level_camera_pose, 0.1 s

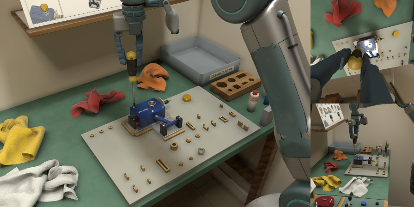R -56 434 796, 2 100 -4, 100 -2 8, 31. Base. Camera 695, 0 60 80, 100 0 0
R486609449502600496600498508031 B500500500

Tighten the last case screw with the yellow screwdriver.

R485609450503600498592498538021
